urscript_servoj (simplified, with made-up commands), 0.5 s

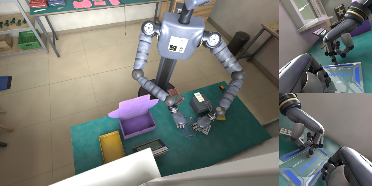R joints 46 7 -69 75 23 -34 38, 583 146 792, 18 34 -92, 76 55 35, 0, tips 21 44 80, 17 50 125, 6 44 74, -10 41 66, -22 39 60. L joints 42 54 -65 83 125 -24 -55, 575 212 792, 16 -42 -89, -72 57 -39, 0, tips 21 -44 80, 18 -42 122, 6 -44 74, -10 -40 66, -22 -39 60. Torso joints 674. Base. Camera 1010 -158 1784, -54 -5 -84, -18 98 6
right: servoj([0.8045, 0.1281, -1.2129, 1.3049, 0.3962, -0.5908, 0.6549])
right: rq_move(255)
right: set_thumb([0.021, 0.044, 0.080])
right: set_index([0.017, 0.050, 0.125])
right: set_middle([0.006, 0.044, 0.074])
right: set_ring([-0.010, 0.041, 0.066])
right: set_little([-0.022, 0.039, 0.060])
left: servoj([0.7287, 0.9472, -1.1345, 1.4570, 2.1812, -0.4126, -0.9617])
left: rq_move(255)
left: set_thumb([0.021, -0.044, 0.080])
left: set_index([0.018, -0.042, 0.122])
left: set_middle([0.006, -0.044, 0.074])
left: set_ring([-0.010, -0.040, 0.066])
left: set_little([-0.022, -0.039, 0.060])
set_torso([0.674])
set_base([0.000, 0.000, 0.0000])

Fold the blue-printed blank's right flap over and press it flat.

right: servoj([0.7992, 0.1197, -1.2208, 1.2697, 0.4055, -0.5705, 0.6454])
right: set_index([0.016, 0.050, 0.126])
right: set_middle([0.006, 0.043, 0.075])
right: set_little([-0.023, 0.039, 0.059])
left: servoj([0.7540, 0.9733, -1.1578, 1.4896, 2.1483, -0.4055, -0.9079])
left: set_thumb([0.022, -0.044, 0.081])
left: set_index([0.018, -0.038, 0.121])
left: set_ring([-0.010, -0.041, 0.067])
left: set_little([-0.023, -0.039, 0.059])
set_torso([0.673])
set_base([0.000, 0.000, -0.0002])
